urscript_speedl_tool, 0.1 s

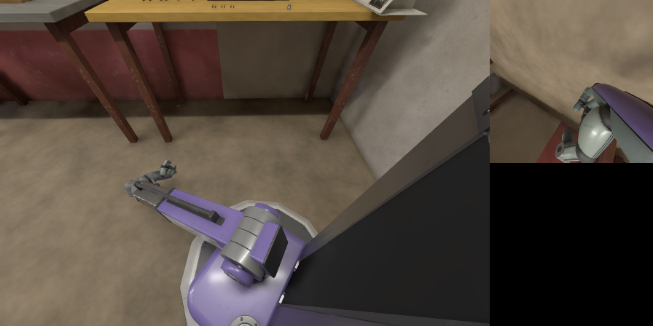R -396 770 604, 43 -29 85, 17 96 24, 18, tips 17 22 104, 17 73 105, 6 36 86, -8 31 78, -18 32 70. Base. Head -55 52. Camera 989, 0 79 62, 100 0 0

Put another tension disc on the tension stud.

speedl(in_tool([0.072, 0.050, 0.025, 0.01, 0.97, 0.91]), a=5)
rq_move(207)
set_thumb([0.000, 0.000, 0.000])
set_index([0.000, 0.000, 0.000])
set_middle([0.000, 0.000, 0.000])
set_ring([0.000, 0.000, 0.000])
set_little([0.000, 0.000, 0.000])
set_base([0.000, 0.000, 0.00])
set_head([0.00, 0.00])
